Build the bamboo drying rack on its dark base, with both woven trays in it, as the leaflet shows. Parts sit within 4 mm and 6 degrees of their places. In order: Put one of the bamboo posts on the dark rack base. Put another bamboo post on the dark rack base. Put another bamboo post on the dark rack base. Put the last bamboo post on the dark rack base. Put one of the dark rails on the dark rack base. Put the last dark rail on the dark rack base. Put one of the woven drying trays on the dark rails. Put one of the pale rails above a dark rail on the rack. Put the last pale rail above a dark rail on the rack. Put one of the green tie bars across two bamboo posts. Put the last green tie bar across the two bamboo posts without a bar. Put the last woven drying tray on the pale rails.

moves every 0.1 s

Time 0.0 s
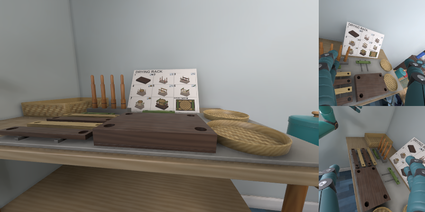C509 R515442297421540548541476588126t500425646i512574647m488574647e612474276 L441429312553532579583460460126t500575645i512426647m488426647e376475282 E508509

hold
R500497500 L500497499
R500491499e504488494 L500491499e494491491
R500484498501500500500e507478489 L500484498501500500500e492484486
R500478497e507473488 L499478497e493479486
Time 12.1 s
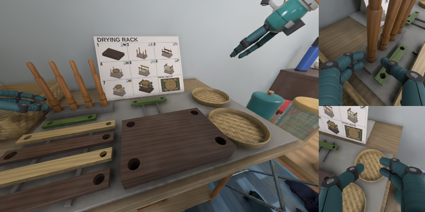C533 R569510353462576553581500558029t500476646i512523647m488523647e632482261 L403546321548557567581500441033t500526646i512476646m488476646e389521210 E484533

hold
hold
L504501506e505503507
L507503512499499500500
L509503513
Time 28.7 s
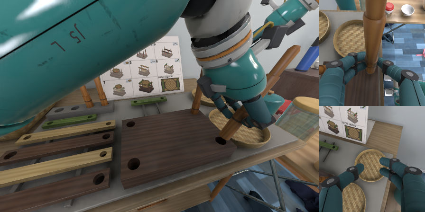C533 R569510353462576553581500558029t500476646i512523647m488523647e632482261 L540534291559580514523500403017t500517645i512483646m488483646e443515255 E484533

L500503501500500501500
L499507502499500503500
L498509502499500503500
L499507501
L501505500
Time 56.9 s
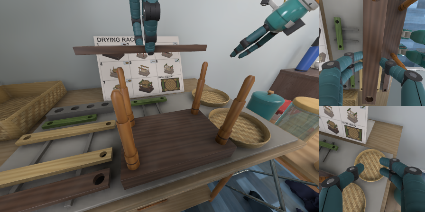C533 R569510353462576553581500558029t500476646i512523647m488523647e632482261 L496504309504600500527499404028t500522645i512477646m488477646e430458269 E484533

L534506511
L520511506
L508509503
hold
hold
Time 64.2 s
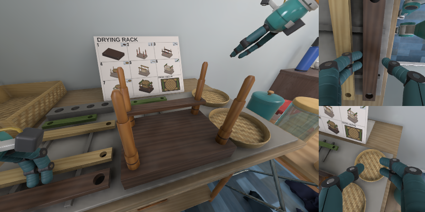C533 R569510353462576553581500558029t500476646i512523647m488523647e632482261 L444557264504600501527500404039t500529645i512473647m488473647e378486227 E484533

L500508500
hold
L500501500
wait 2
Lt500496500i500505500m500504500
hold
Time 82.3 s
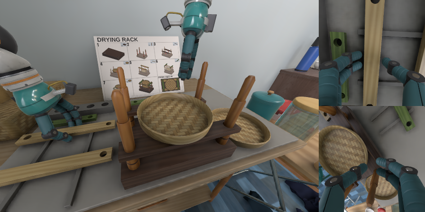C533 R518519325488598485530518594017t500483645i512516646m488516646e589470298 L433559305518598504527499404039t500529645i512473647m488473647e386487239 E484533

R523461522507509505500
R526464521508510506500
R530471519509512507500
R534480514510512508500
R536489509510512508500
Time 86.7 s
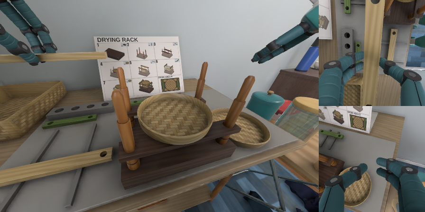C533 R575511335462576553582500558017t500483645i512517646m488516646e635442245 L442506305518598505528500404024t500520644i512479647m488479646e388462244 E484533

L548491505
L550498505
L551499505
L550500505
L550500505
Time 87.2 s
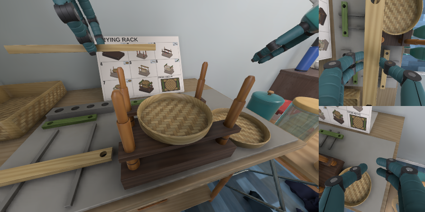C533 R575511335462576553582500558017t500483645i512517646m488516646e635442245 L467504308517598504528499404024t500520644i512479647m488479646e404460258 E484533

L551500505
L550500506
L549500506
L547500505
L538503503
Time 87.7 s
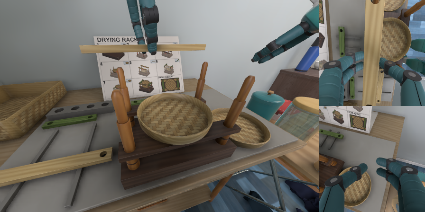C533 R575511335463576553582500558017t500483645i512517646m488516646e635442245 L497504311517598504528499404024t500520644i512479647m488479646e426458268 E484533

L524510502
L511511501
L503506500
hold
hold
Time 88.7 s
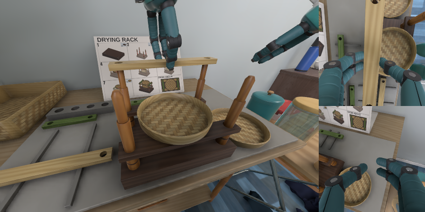C533 R575511335462576553582500558017t500483645i512517646m488516646e635442245 L504512313517598508527504404024t500520645i512480647m488480646e431462269 E484533

L500516500
L500519500
L500520500
L500517500
L500510500
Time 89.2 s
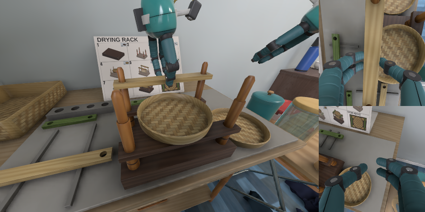C533 R575511335462576553582500558017t500483645i512517646m488516646e635442245 L504522313517598508527503404024t500520645i512480647m488480646e431467269 E484533

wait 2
Lt500480492i500518493m500517494
Lt500493498i500506498m500506498
Lt500501500i500499500m500499500
Lt500502500i500498500m500498500
Lt500503500i500497500m500497500
Lt500503500i500497500m500497500
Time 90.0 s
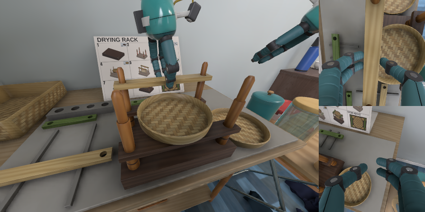C533 R575511335462576553582500558017t500483645i512517646m488516646e635442245 L504522313517598508527503404031t500524645i512476647m488476647e430468269 E484533

hold
Lt500502500i500497500m500498500
L500498500i500498500
L499488498t500502500m500499500
L496476494
L488471481
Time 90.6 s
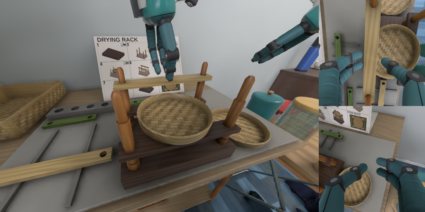C533 R575511335462576553582500558017t500483645i512517646m488516646e635442245 L502515310517598509527504404036t500527645i512473647m488474647e429465269 E484533

L481473468
L475476462
L471481462499500500500
L466492465498501500500
L461504469
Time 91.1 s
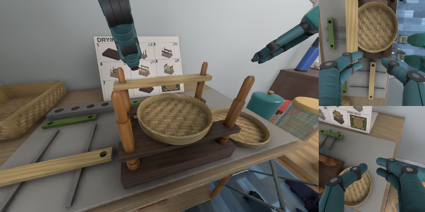C533 R575511335462576553582500558017t500483645i512517646m488516646e635442245 L488506292517598508527503404037t500528645i512473647m488474647e410459261 E484533

L458517477498500500500
L457527485498500500500
L458532490
L459534492498501500500
L460534493
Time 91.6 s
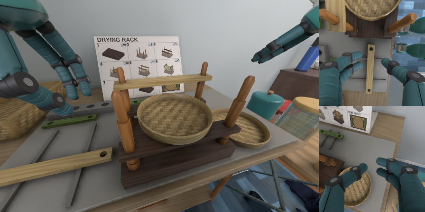C533 R575511335462576553582500558017t500483645i512517646m488516646e635442245 L465520284518598506526501403037t500528645i512473647m488474647e389468246 E484533

L459534493
L459534493
L461534493499500500500e480508470
L467536493
L474538495
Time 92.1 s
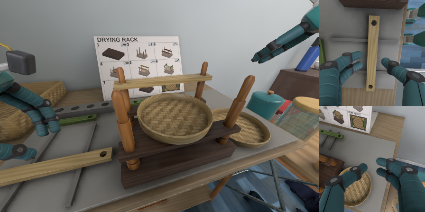C533 R575511335462576553582500558017t500483645i512517646m488516646e635442245 L443541279518598504526499403037t500528645i512473647m488474647e377475229 E484533

L485534497
L494526499500501501500
L499514500
L500504500500500500500
L500500500
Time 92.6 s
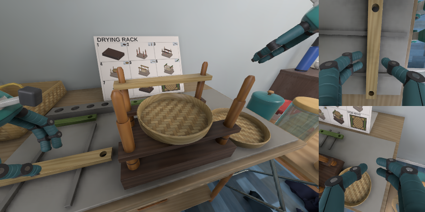C533 R575511335462576553582500558017t500483645i512517646m488516646e635442245 L440550279518598504525499403037t500528645i512473647m488474647e376480226 E484533

hold
L500501500
L501509499500499500500
L502518498
L501519498
L501515499
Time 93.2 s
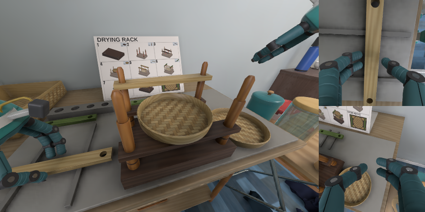C533 R575511335462576553582500558017t500483645i512517646m488516646e635442245 L440556278518598504526499403037t500528645i512473647m488474647e377483226 E484533

L500509500
L500503500
hold
hold
Lt500496501i500506500m500505500
hold
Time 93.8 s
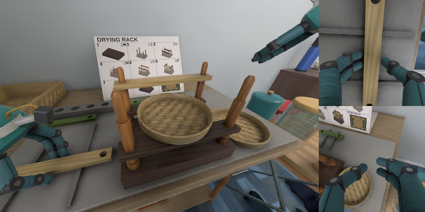C533 R575511335462576553582500558017t500483645i512517646m488516646e635442245 L440559278518598504526499403037t500527645i512473647m488474647e377484226 E484533

Lt500495500i500506500m500505500
Lt500494500i500506500m500505500
Lt500499500i500501500m500505500
Lt500494498i500505498m500504499
Lt500483493i500513495m500512495
Lt500473487i500521492m500519492
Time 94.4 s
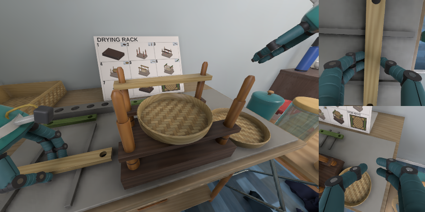C533 R575511335462576553582500558017t500483645i512517646m488516646e635442245 L440559278518598504526499403026t500523646i512480647m488480647e377484226 E484533

Lt500471486i500522491m500521491
Li500523491
L500494500m500522491
L500483500
L500470500
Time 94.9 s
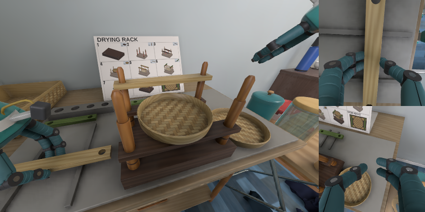C533 R575511335462576553582500558017t500483645i512517646m488516646e635442245 L440557278518598504526500403024t500521645i512480647m488480646e377483226 E484533

L500460500499500500500
L500453500
L500450500
L500449500
L500450499e499472500
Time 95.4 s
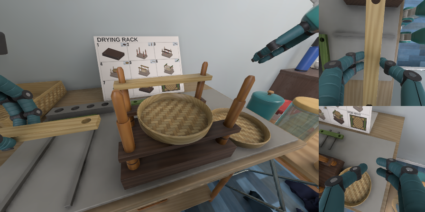C533 R575511335462576553582500558017t500483645i512517646m488516646e635442245 L440530278518598504526499403024t500521645i512480647m488480646e375470226 E484533

L504450500e502472502
L510451501e506476508
L521458502
R500501500500501500500 L534470502
L544480503500500500500
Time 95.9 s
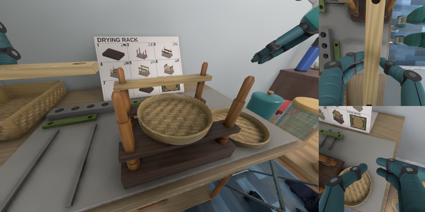C533 R575511335463576553582500558017t500483645i512517646m488516646e635442245 L447508279518598504526499403024t500521645i512480647m488480646e380458233 E484533

L549491503
L550498503500499500500
L550499504
L551499504
L551500503e539495530
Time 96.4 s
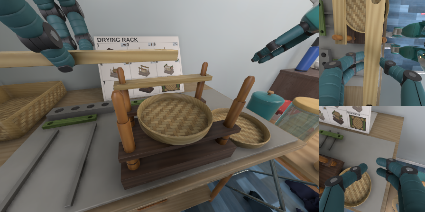C533 R575511335463576553582500557017t500483645i512517646m488516646e635442245 L474504280517598503527499404024t500521645i512480647m488480646e398457253 E484533

L551501503e540494527
L551500503
R500500500 L550499503501499499500
L548499503
L538504502
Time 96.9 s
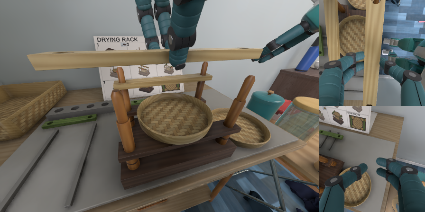C533 R575511335463576553582500557017t500483645i512517646m488516646e635441245 L505504282517598504528499404024t500521645i512480647m488480646e422454266 E484533

L524510501
L511511501
hold
L500501500
Lt500473488
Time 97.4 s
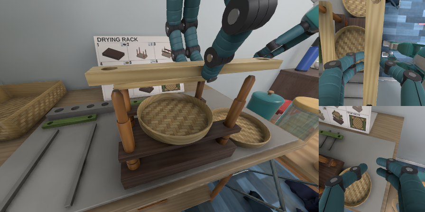C533 R575511335463576553582500557017t500483645i512517646m488516646e635441245 L512507283517598504528499404024t500521645i512480647m488480646e429456268 E484533

hold
L500503501
L500510502501500500500
L500514502
L500514501
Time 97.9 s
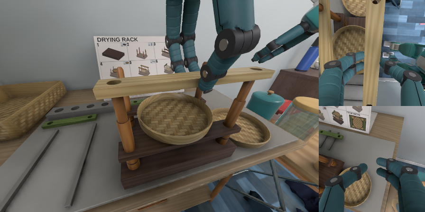C533 R575511335463576553582500557017t500483645i512517646m488516646e635441245 L512511283518598505528500404024t500521645i512480647m488480646e428458268 E484533

L500514501
L500518500
L500519500
L500519500
L500514500
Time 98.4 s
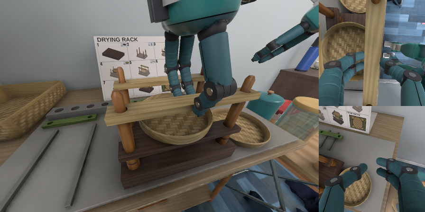C533 R575511335463576553582500557017t500483645i512517646m488516646e635441245 L512521283518598505528500404024t500521645i512480647m488480646e428463269 E484533

hold
hold
hold
R490502502499496498500t500495500i500505500m500505500 L500501500t500480492i500518494m500517494
R479504505499491497500t500492500i500508500m500508500 Lt500493498i500506498m500506498
R469506507498487495500 Lt500501500i500499500m500499500
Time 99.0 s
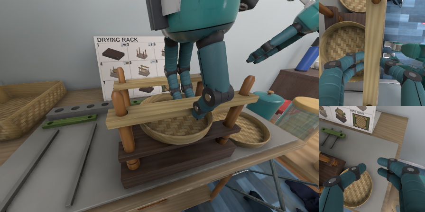C533 R570512336461577550578499563024t500479645i512520646m488520646e635446249 L512522284518598505528500404024t500522645i512480647m488480646e428464269 E484533

R463507508498485493500e493530534 Lt500502500i500498500m500498500e501501500
R460507509498484493500 Lt500503500i500497500m500497500
R459506509497484493500 L499498500i500497500m500497500
R458508508497484493500 L498488501m500498500
R458509509498483493500 L494478503501499499500i500498500m500498500
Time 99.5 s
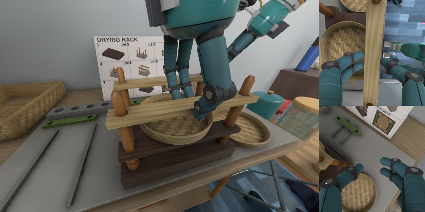C533 R548516340459585534555493583032t500475645i512524646m488524646e627462270 L511520284518598505528500404032t500525645i512476647m488476646e428463268 E484533

R458510509498483493500 L481474509502496497500t500501500
R458511508498484493500 L467476515503493495500
R457513508497484493500 L459478518504491493500
R458514509497484493500e456511531 L456480520504491493500
R458515509498483493500e453508528 L455482521504491493500
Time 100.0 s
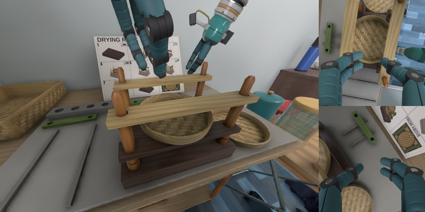C533 R525523345463592516525493597033t500475645i512524646m488524646e606473289 L494507292526596514540502408034t500526645i512475647m488475647e409459261 E484533

R458516509498483493500 L456485520504491493500
R458519508498484493500 L455492520504491493500
R458519508498484493500 L454497521504490493500
R458519508498484493500 L454503521504490492500
R458520508498484493500 L455509521504490492500
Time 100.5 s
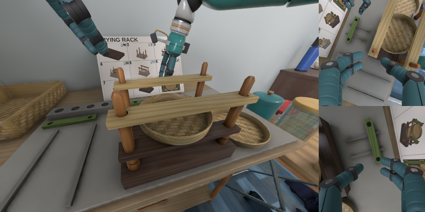C533 R501533349473596501492496600033t500475645i512524646m488524646e575478300 L469503304536589527557502418034t500526645i512475647m488475647e389463245 E484533

R463525508498486494500 L456516520504491493500
R470530507499489495500 L458521520505491494500e480513474
R482530504500493497500 L460525519504491494500
R494524502 L461526518504492493500
R500514501 L463526518504492493500
